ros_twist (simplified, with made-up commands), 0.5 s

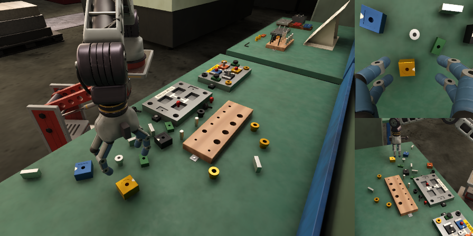R 414 -707 95, 0 2 -100, 77 64 1, 81, tips 18 -48 147, 18 48 147, -18 48 147, -18 -48 147. Base. Camera 553 -1070 503, -1 79 -61, 100 3 2

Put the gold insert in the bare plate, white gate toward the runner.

twist: {linear: {x: 0.014, y: -0.060, z: -0.058}, angular: {x: -0.02, y: 0.00, z: 0.04}}
gripper: {position: 0.081}
thumb: {thumb_x: 0.000, thumb_y: 0.000, thumb_z: 0.000}
index: {index_x: 0.000, index_y: 0.000, index_z: 0.000}
middle: {middle_x: 0.000, middle_y: 0.000, middle_z: 0.000}
ring: {ring_x: 0.000, ring_y: 0.000, ring_z: 0.000}
cmd_vel: {linear: {x: 0.000, y: 0.000}, angular: {z: 0.000}}
